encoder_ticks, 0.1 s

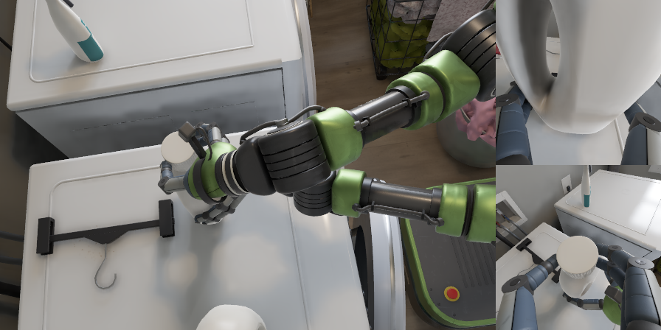R joints -25 40 69 -33 -55 151, 797 -56 1223, 50 -62 -60, -77 -63 0, 47, tips 0 -34 145, 12 31 146, -12 31 146. L joints -22 31 50 62 -22 39, 798 -63 1056, 91 0 -42, 0 -100 0, 121, tips 0 70 146, 12 -70 147, -12 -68 147. Torso joints 804. Camera 653 263 1885, 6 -39 -92, -99 12 -11
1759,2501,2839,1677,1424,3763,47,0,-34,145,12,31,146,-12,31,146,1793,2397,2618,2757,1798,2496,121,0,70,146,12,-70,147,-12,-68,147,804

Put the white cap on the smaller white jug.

1742,2561,2727,1562,1394,3908,33,0,-7,137,12,8,139,-12,7,138,1793,2398,2616,2760,1800,2493,107,0,40,151,12,-49,152,-12,-39,151,803
